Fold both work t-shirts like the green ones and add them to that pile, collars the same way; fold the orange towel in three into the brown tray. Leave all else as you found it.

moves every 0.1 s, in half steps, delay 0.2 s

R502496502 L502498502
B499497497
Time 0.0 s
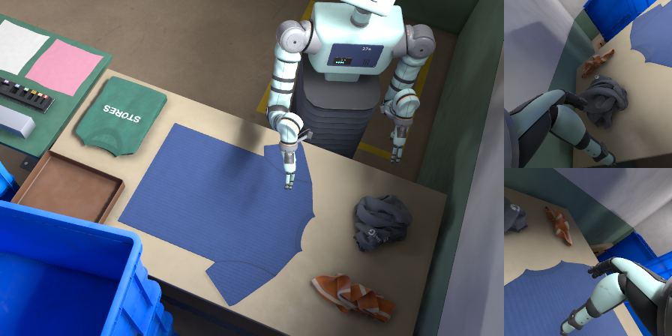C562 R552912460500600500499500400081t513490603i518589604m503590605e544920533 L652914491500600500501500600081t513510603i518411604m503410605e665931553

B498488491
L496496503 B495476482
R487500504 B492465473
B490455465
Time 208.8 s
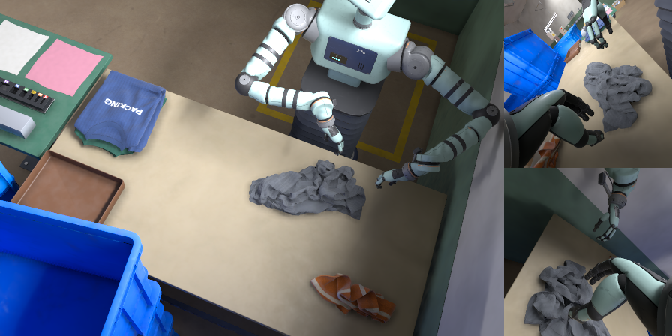C562 R597921498500600500562500422052t512507604i517572605m503572605e513885542 L644923459500600501599500511028t513481605i518440605m503440605e724869502

R510502503498498500500 L495502507
R510502501498496500500 L495504507500504500500
R510500503500496498500 L495504507500504500500
R508502503 L495502507500504500500
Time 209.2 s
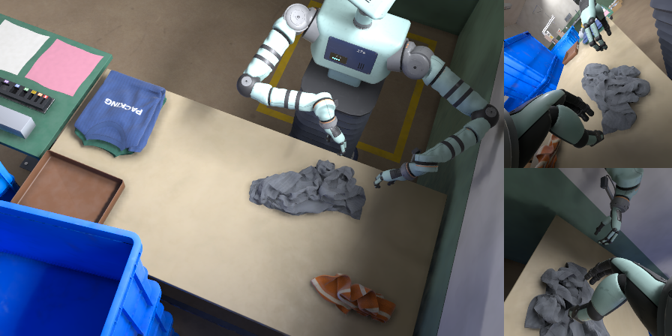C562 R599922498499600500564500423052t512507604i517572605m503572605e515886541 L643925460500600500600500508028t513481605i518440605m503440605e724871502

R508502501500498500500 L493502507500504500500
R508502503500496500500 L493504507500504500500
R510502503500496500500 L495504507
R510504503500496500500 L495504507500504500500
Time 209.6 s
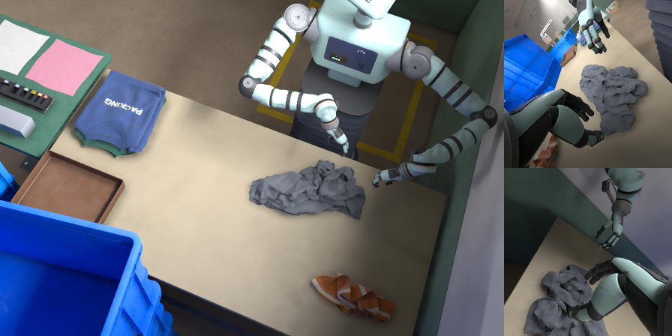C562 R601923498500600500566500425052t512507604i517572605m503572605e516887540 L642926461500600500600500505028t513481605i518440605m503440605e723872502

R510502503 L495504507
R508502503500498500500 L495502507500504500500
R508502503498496500500 L495502507500504500500
R510504503498496500500 L493504507498504500500
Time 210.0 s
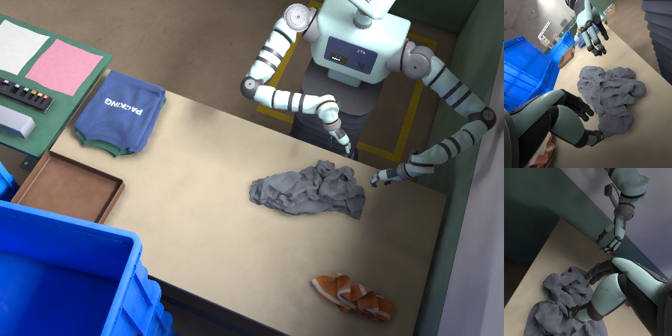C562 R604924498500600500568500427052t512507604i517572605m503572605e519888539 L641928462500600501600500502028t513481605i518440605m503440605e722874501

R510504501500496500500 L493504507498504500500
R508502501 L495504507500504500500
R508502503500498500500 L495504507500504500500
R508502503500496500500 L495504507500504500500
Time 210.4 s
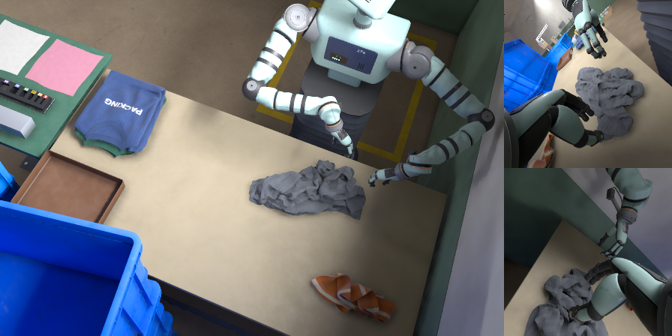C562 R606926498500600500570500428052t512507604i517572605m503572605e520889539 L640929463500600500600500499028t513481605i518440605m503440605e722875501

R508504503 L495504507500504500500
R508504503498496500500 L495504505500504500500
R508504503498496500500 L495504505500504500500
R508504501500496500500 L495504507500504500500
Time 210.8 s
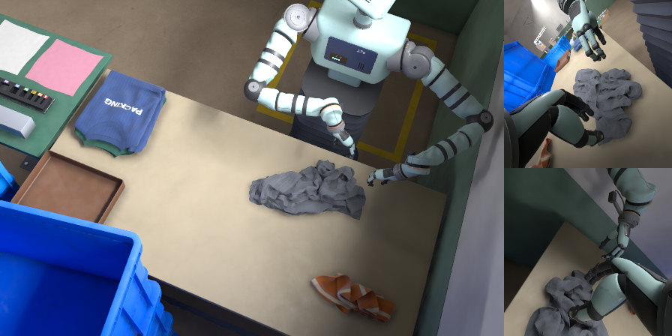C562 R608927498500600500571501430052t512507604i517572605m503572605e521889538 L639931464500600500600500496028t513481605i518440605m503440605e721876501

R508504501 L495504507500504500500
R508504503500496500500 L495504507500504500500
R508504503 L493504507500504500500
R508504503500496500500 L493506507498504500500
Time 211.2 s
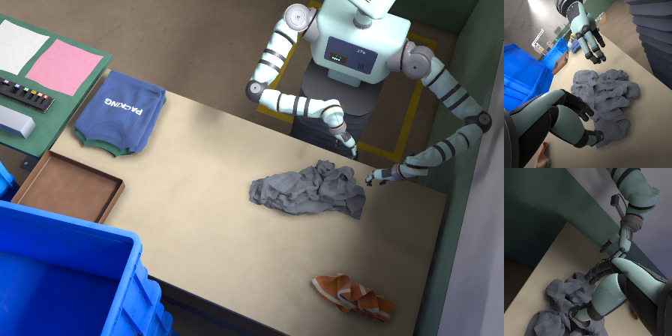C562 R610929498499600500573500432052t512507604i517572605m503572605e523890538 L638933465500600501600500492028t513481605i518440605m503440605e720878500

R508504503500496500500 L495506505498504500500
R508504503500496500500 L495504507500506500500
R508504503 L495504507500506500500
R506504503500496498500 L495506505500504500500
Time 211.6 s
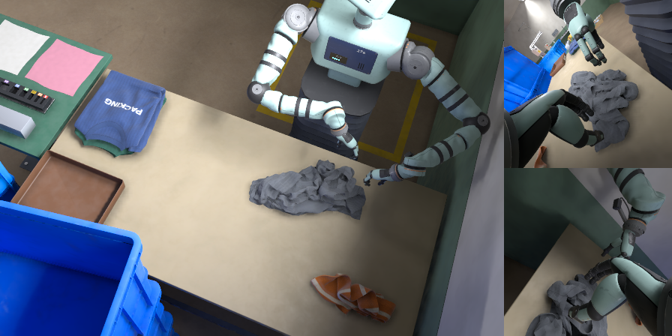C562 R612930498499600500576501435052t512507604i517572605m503572605e525891537 L637935465500600500599500489028t513481605i518440605m503440605e719880500

R506506503498496498500 L495506505500504500500
R506506501498496500500 L495506505500506500500
R506506501500496500500 L495506505
R506506503500496500500 L495506507500504500500
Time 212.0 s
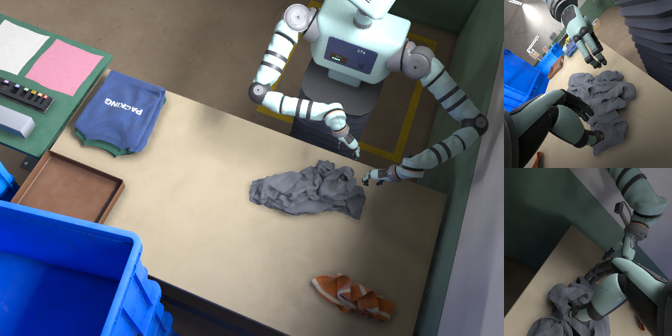C562 R613932498500600500577500436052t512507604i517572605m503572605e526892537 L636936466500600500599500486028t513481605i518440605m503440605e718881500

R506506503500496500500 L495506507500506500500
R508506503500496500500 L495506505500506500500
R506506503500496500500 L497506506500504500500
R504506502500496500500 L497506506498504500500
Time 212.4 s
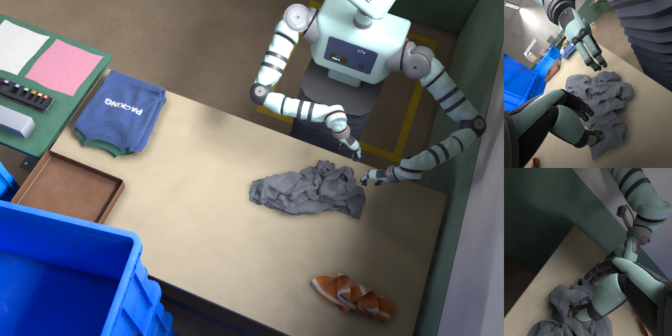C562 R615934497500600500579500439052t512507604i517572605m503572605e527893537 L635938467500600500598500482028t513481605i518440605m503440605e717883500

R504506502500496500500 L495508505498506500500
R504506502498496500500 L495508505500506500500
R504506502498496500500 L495506505500506500500
R504508502500494500500 L495506505500504500500
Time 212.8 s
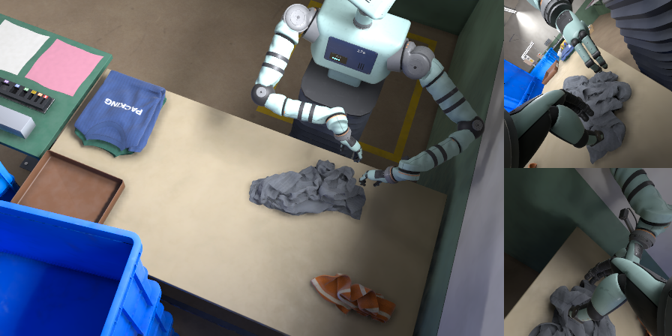C562 R616936497500600500581500442052t512507604i517572605m503572605e528894537 L635941468500600500598500478028t513481605i518440605m503440605e716884499

R504508500 L497508506500504500500
R504506500500496500500 L497508506500506500500
R504506502500496500500 L495506505500506500500
R502508502500496500500 L496506503
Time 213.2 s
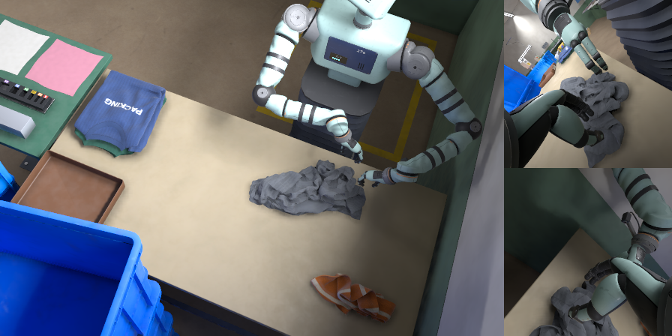C562 R617938497500600500583500444052t512507604i517572605m503572605e530895537 L634943468500600500597500474028t513481605i518440605m503440605e715886499

R502508502 L498508504498502500500
R502508502500498500500 L497508506
R502508502 L497508506500502500500
R502508502498498500500 L498508504
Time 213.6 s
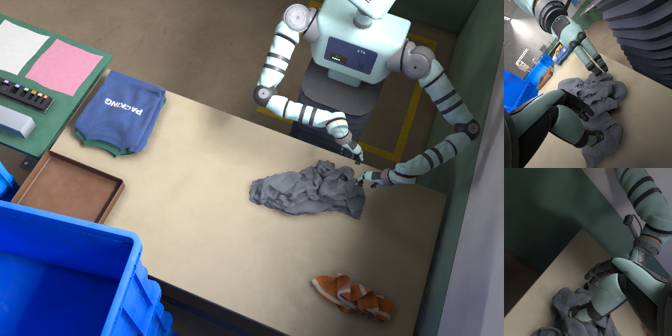C562 R618941497500600500585501447052t512507604i517572605m503572605e531896537 L633946469500600500596500471028t513481605i518440605m503440605e714888499

R500508502 L498506504500502500500
R500508502500498500500 L498506504
R502508502 L496508503500502500500
R502508502 L496508503
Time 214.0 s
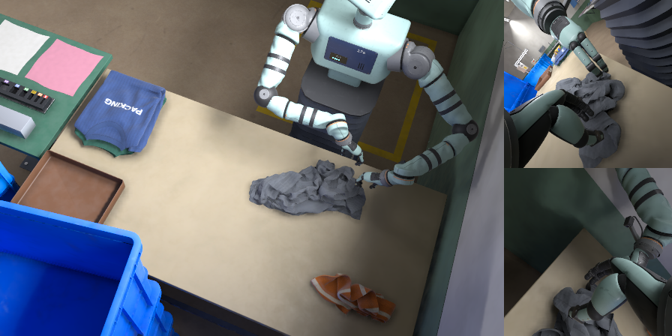C562 R619943497500600500585500448052t512507604i517572605m503572605e531897537 L633948469499600500595501470028t513481605i518440605m503440605e713889499

R500508502500498500500 L498506504
R500508502 L498506504498502500500
R502508502 L498506504
R502508502 L498506504
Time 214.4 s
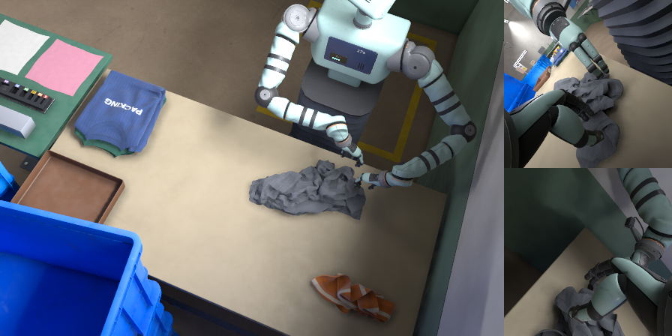C562 R619945497499600500586501449052t512507604i517572605m503572605e532898538 L632950470499600500595501469028t513481605i518440605m503440605e712891499

R500508502498498500500 L498506504
R500508502 L498506504500502500500
R500508502 L498506504
R500508502500498500500 L498506504
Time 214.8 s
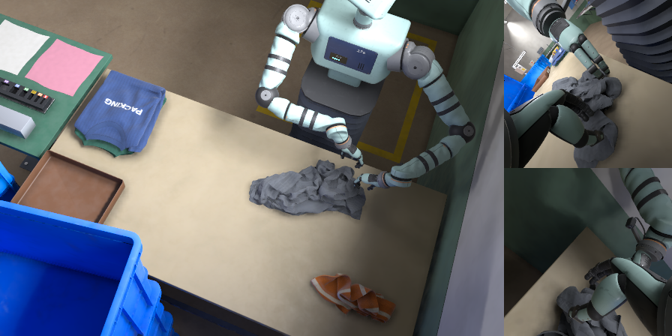C562 R619948497500600500586500450052t512507604i517572605m503572605e533899538 L632952470499600500595500468028t513481605i518440605m503440605e712892500

R500508502 L498506504
R502508502 L498506504500502498500
R502508502 L500506504
R500508502500498500500 L498506502
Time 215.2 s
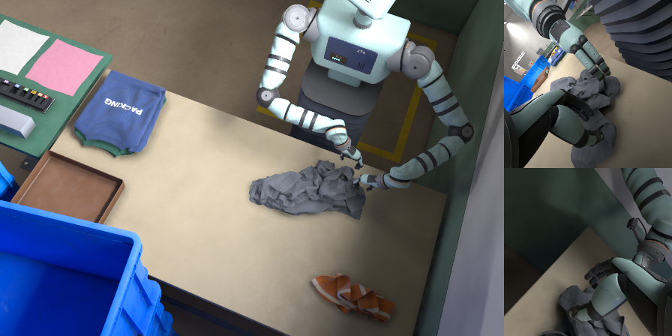C562 R619950497500600500587500451052t512507604i517572605m503572605e533900539 L632954470499600500594501467028t513481605i518440605m503440605e711894500

R500508504 L498506502
R500508504 L498504504500502500500
R500508502 L498504504
R500508502 L498506504
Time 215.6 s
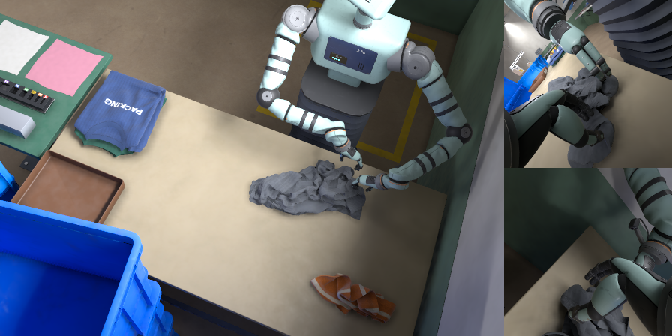C562 R620953497499600500587500451052t512507604i517572605m503572605e534901539 L631956470500600500594500466028t513481605i518440605m503440605e710895500

R500508502500498500500 L500506504
R500508502 L500506502
R500508502 L498506502500502500500
R500508502 L498506504
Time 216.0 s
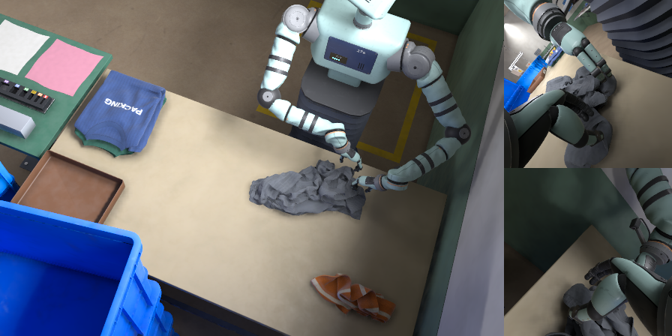C562 R620955497499600500588501452052t512507604i517572605m503572605e535902540 L631958470500600500594500465028t513481605i518440605m503440605e709896500

R500508502 L498506504
R500508502500498500500 L500506504
R500508502 L500504502498502500500
R500508502 L500504502
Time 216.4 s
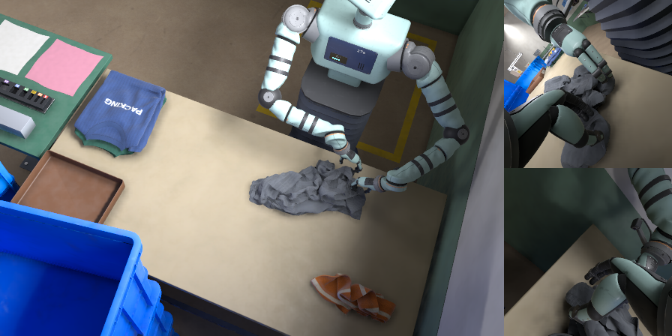C562 R620958496499600500588501452052t512507604i517572605m503572605e536903540 L631961470500600501594500465028t513481605i518440605m503440605e708897500

R500508504 L498506502
R500508504500498500500 L498506504
R500508502 L498506504
R500508502 L500506502500502500500
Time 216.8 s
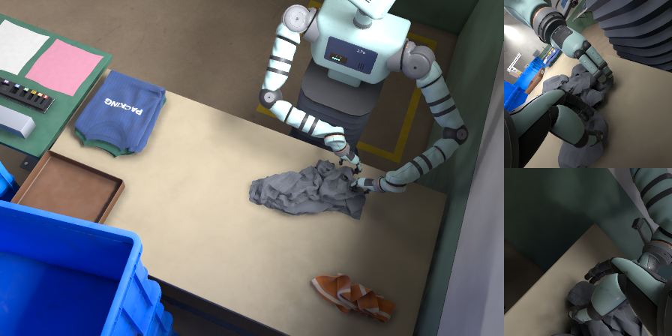C562 R620960496499600500588501453052t512507604i517572605m503572605e536904541 L631962470500600500593500464028t513481605i518440605m503440605e708898500

R500508502 L500506502
R500508502498498500500 L500506502
R498506502 L500504502
R498502502 Lm500500501
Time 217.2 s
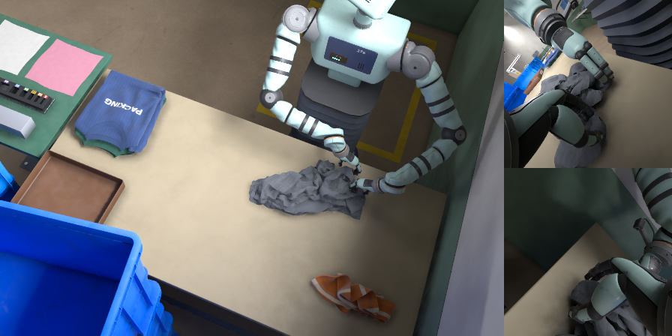C562 R620963496499600501589501454052t512507604i517572605m503572605e537904541 L631964471500600500593500463028t513481605i518440605m503440605e707899501

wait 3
Lm500499500
hold
hold
L500498504
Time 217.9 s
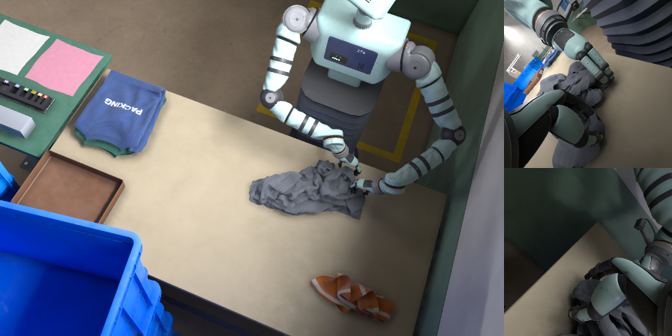C562 R620964496499600500589500455052t512507604i517572605m503572605e537905541 L631965470500600500593500463028t513481605i518440605m503440606e707900501

L500500504
L498502502
L498502502
R498498502 L500502502
L500502502
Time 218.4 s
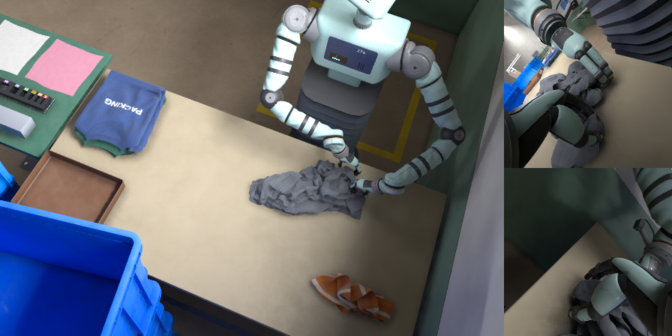C562 R620964496499600500589500455052t512507604i517572605m503572605e537905541 L631966471500600500593500463028t513481605i518440605m503440605e707900501

L500502502
L500502502
hold
L500502502
Lm500499500
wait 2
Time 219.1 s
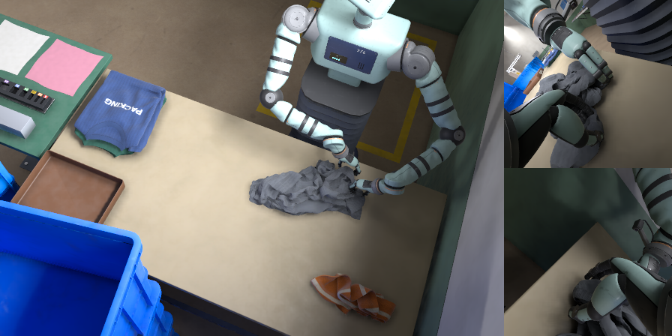C562 R620964496499600500589500454052t512507604i517572605m503572605e537905541 L631966471500600500593500463028t513481605i518440605m503440604e706900501

Rt501504500i500497500m500497500 Lt500496500i500504500m500502501
Rt501506500i500496500m500495500 Lt500494500i500505500m500503501
Ri500496500 Li500505500m500504501
Rt500505500i500495500m500495500 Lt500495500i500506500m500504501
Rt500504500i500495500m500495500 Lt500495500i500506500m500504501
Rt500504500i500495500m500495500 Lt500495500i500506500m500505500
